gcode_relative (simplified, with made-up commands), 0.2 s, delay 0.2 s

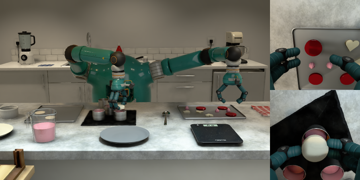R 562 25 58, 0 0 -100, 91 -42 0, 43, tips 0 -32 129, 12 28 130, -12 29 131. L 517 566 72, 1 0 -100, -2 -100 0, 54, tips 0 36 133, 12 -35 134, -12 -35 134. Base. Camera 2003 127 448, -98 -2 -21, -2 100 -1

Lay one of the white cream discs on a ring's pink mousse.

T1 G91 G1 X0.1 Y0.4 Z-0.8 A0.0 B0.0 C0.0 S40.0
T2 G91 G1 X0.0 Y0.0 Z0.0 A0.0 B0.0 C0.0 S53.9
